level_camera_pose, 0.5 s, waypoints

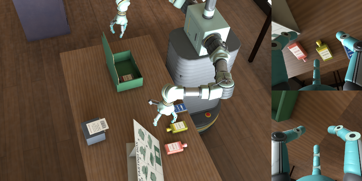R -105 1437 1608, -13 98 -13, -33 8 94, 61, tips 0 -38 147, 33 19 147, -33 19 147. L 164 1453 912, -11 99 -3, -28 0 96, 102, tips 0 59 147, 50 -29 147, -51 -30 147. Base. Camera 1586, 1 80 61, 100 -1 0
R474859652487598487467508594061t500500500i500500500m500500500 L541863478489599497472500596102t500500500i500500500m500500500 B500500500

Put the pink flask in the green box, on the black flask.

R474859652486598488467507594061i500500499 L556870449490599496468501595102i500499500
